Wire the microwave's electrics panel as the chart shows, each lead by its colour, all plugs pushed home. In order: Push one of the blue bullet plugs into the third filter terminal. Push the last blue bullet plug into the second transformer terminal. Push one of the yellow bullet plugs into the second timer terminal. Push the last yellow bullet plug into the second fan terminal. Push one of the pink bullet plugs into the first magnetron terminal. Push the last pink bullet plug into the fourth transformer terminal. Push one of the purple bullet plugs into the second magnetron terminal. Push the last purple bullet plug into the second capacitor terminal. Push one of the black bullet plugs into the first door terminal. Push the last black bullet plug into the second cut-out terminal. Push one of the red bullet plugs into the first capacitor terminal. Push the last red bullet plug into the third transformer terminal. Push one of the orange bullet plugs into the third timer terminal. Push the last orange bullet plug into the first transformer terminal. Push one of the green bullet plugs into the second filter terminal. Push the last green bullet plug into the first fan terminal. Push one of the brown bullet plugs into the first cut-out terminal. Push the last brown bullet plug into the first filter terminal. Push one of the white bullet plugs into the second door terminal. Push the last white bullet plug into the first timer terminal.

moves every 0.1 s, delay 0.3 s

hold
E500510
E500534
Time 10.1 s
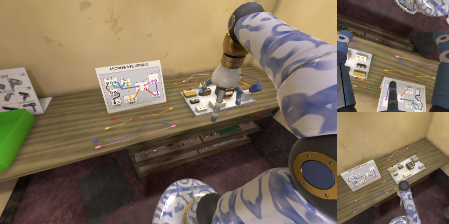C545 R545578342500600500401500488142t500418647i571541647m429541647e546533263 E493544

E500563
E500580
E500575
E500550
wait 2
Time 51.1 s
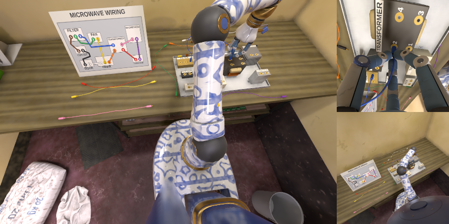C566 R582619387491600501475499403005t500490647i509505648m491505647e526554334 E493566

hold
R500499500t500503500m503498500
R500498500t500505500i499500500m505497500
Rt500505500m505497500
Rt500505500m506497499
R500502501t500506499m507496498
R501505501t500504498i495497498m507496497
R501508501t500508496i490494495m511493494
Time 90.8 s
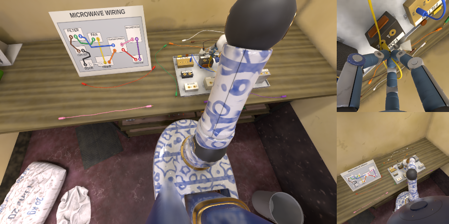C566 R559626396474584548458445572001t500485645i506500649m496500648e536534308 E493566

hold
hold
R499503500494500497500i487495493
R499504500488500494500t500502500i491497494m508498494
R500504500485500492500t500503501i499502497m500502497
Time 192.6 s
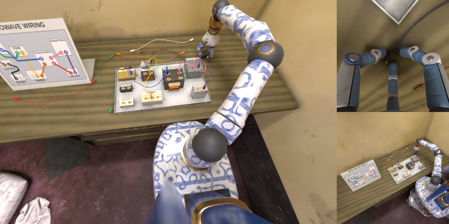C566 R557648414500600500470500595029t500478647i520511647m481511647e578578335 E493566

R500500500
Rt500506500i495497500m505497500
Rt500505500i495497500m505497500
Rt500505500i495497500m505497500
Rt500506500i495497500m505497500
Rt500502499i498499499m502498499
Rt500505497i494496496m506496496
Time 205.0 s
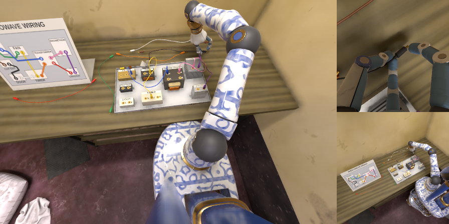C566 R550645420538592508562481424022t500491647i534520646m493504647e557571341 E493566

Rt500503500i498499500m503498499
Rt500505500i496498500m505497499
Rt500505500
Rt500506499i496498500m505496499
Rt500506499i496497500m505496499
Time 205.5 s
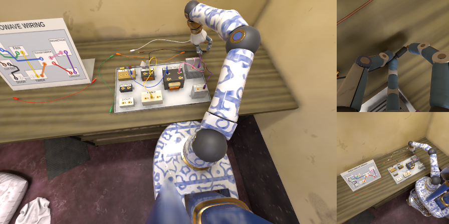C566 R550645420538592508562480424020t500492647i534519646m494504647e557571341 E493566

Rt500503498i496497500m502497498
Rt500502499i496498500m502497498
Ri496498500
Rt500502499i496498500
Ri496498500
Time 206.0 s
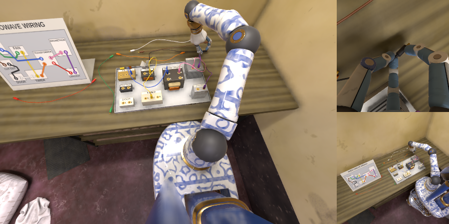C566 R550645420538592508562480424013t500495648i528516646m495505648e557571341 E493566

Ri496498500
Ri496498500
Ri496497500
Rt500504498i498499499m505496497
Rt500508496i494496497m510493494
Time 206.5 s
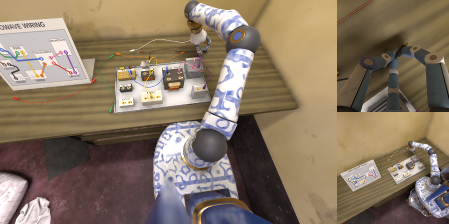C566 R550645420538592508562480424009t500495648i522513647m495505648e557571341 E493566

Rt500511494i490494495m514490491
Rt500512494i489494495m515489490
hold
Rt500510494i493496497m513489490
Rt500511494m514488490
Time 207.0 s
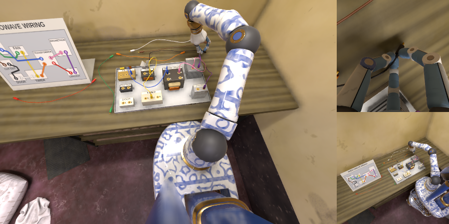C566 R550645420538592508562480424004t500497647i517510645m497505648e557571341 E493566

hold
R500499500
R500491500
R500480500
R500466499501499501500
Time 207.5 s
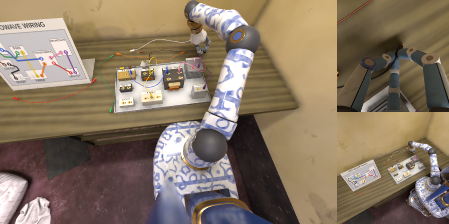C566 R550645420538592508562480424004t500497647i516509644m496506648e557571341 E493566

R500455499503497501500
R501447498505493502500
R500442498507491502500
R501441498508490502500
R500441499508489502500
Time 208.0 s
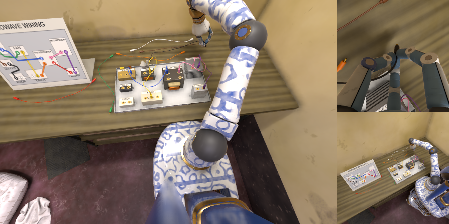C566 R550629420537592512565484426002t500498646i515508644m498507648e557565338 E493566

R501442499509488502500
R501442498510489502500
R501442498510489501500
R500441499510489500500
R500442499510489500500t500510494i493498497m512486490
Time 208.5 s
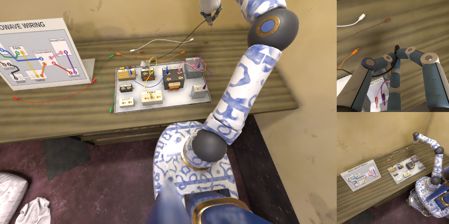C566 R550598420529590532579497439001t500499646i516507644m499507647e560551325 E493566

R501441499510489500500t500511494i491497496m513485489
R501442499510490500500t500512493i489496495m515484488
R500442499511490499500t500513493m515483487
R500442499511490498500
R500443498511490498500t500513492i488497495
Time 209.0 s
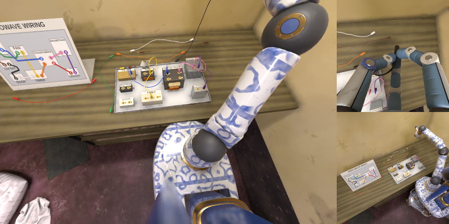C566 R550566420519583553589507456002t500499646i516507644m500508647e561543314 E493566

R500446499511491498500t500511494i491498497m511485490
R501451499510493498500t500506497i497502500m506487495
R500463500507495498500i498503500m504489495
R500476501505496499500i497502499m505488495
R500488501
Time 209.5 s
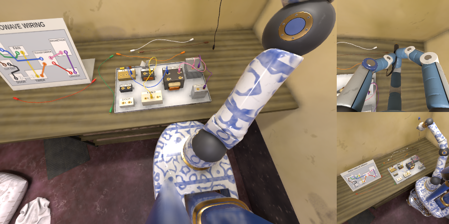C566 R550536420511570570596511474001t500500646i516505644m502508647e558540311 E493566

Ri496501499
R500500501
hold
R500500500501500500500
R500500500
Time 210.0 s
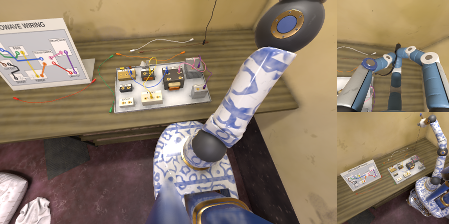C566 R550527420508566575597512479003t500498647i517507644m502509647e555540312 E493566

hold
B500502500
B498507500
B496515500
B494524500
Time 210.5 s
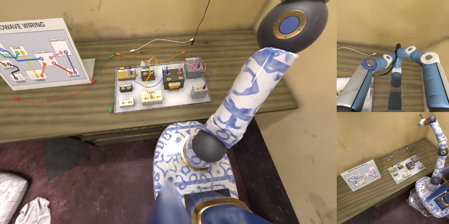C566 R550527420508565575597512479003t500498647i517507644m502509647e555539312 E493566

B492531500
B490537500
B489542500
B488545500
B488547500
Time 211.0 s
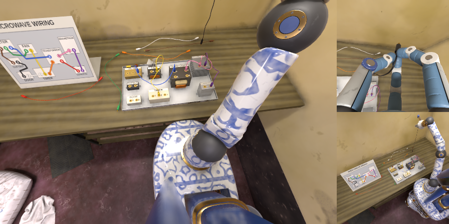C566 R550527420508565575597512479003t500498647i517507644m502509647e557539312 E493566

B488546500
B489544500
B489541500
B491535500
B492529500
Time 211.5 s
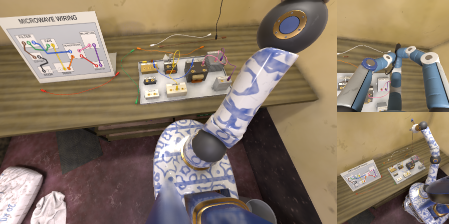C566 R550527420508565575597512479003t500498647i517507644m502509647e558539312 E493566

B494521500
B497513500
hold
hold
hold
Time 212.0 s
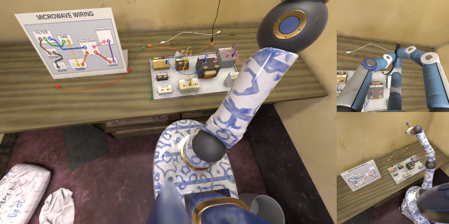C566 R550527420508565576597512479003t500498647i517507644m502509647e557539312 E493566

hold
hold
hold
hold
hold
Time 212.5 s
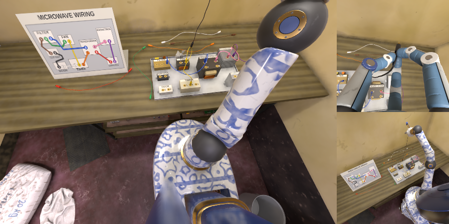C566 R550527420508565575597512479003t500498647i517507644m502509647e556539312 E493566

hold
R499500499
R492501494499499500500
R482502488498497501500
R470503480497495501500
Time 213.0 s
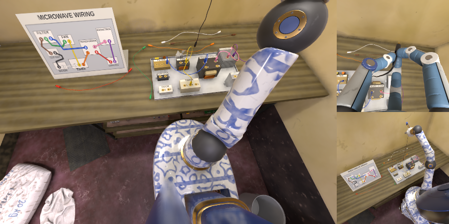C566 R550527420508565575597512479003t500498647i517507644m502509647e555539312 E493566

R460505473496493501500
R453507469495491502500
R451507467494491503500
R450507466494491503500
R449507465495490503500
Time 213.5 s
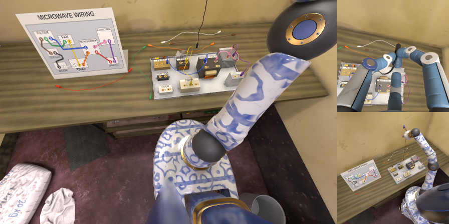C566 R536529411502568573598512486003t500498647i517507644m502509647e556536305 E493566

R450508465495490503500e499495487
R450508466496490503500e499497491
R450507467496490503500e498497493
R450507466496490504500e496497494
R450507466496490504500e496497496
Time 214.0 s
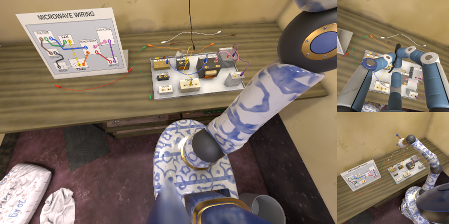C566 R509533392487574566599516502003t500498647i517507644m502509647e555532295 E493566

R449507466496490504500e495498498
R450507466497490504500e493498499
R450507466497490504500e491498499
R450507466496490504500e488498500
R449507467496490504500e486497501
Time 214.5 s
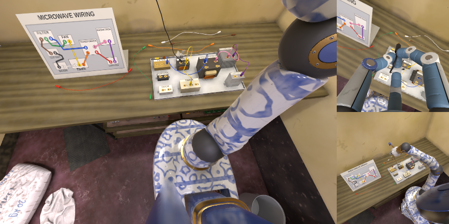C566 R482537374472576558596522517003t500498647i517507644m502509647e553530291 E493566

R450508467497490504500e485497500
R451510467497490504500e485497499
R458520470496491503500e490499501
R468531477496492502500e497500503
R487541488496495499500e508502506
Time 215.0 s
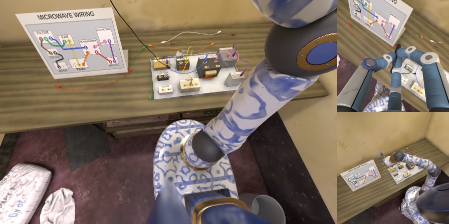C566 R455541356458577548590529532003t500498647i517507644m502509647e546528290 E493566

R505548498495498497500e515504509
R516549504494499496500e517505510
R520546504493499495500e516506510
R524542503491499493500e514506511
R527539502489499492500e511506512
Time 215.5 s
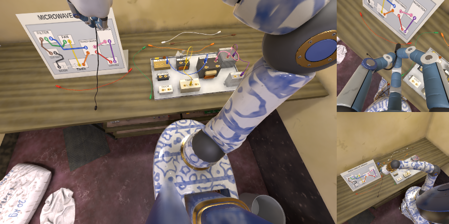C566 R446561348455581537587531538003t500498647i517507644m502509647e546529292 E493566

R529537501487499491500e510507513
R531536500486498491500e509508515
R532537499485498490500e509509517
R534538499485498490500e507510518
R535540499484498489500e507511520
